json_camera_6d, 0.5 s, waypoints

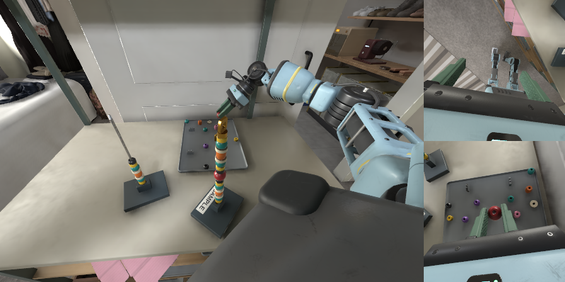R 37 -119 654, -67 63 40, -16 -64 75, 27. L -267 174 66, 0 76 65, 73 -44 52, 110. Base. Head -43 40. Camera 462, 0 -76 -65
{"right": {"position": [0.037, -0.119, 0.654], "rotation": [-0.726, -0.436, -0.533, -0.162, -0.644, 0.748], "gripper": 0.027}, "left": {"position": [-0.267, 0.174, 0.066], "rotation": [-0.679, -0.474, 0.561, 0.734, -0.439, 0.518], "gripper": 0.110}, "base": [0.000, 0.000, 0.000], "head": [-0.747, 0.704]}

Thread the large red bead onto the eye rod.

{"right": {"position": [-0.028, -0.116, 0.551], "rotation": [-0.707, -0.388, -0.591, -0.265, -0.629, 0.730], "gripper": 0.022}, "left": {"position": [-0.267, 0.174, 0.066], "rotation": [-0.679, -0.474, 0.561, 0.734, -0.439, 0.518], "gripper": 0.110}, "base": [0.000, 0.000, 0.001], "head": [-0.744, 0.704]}
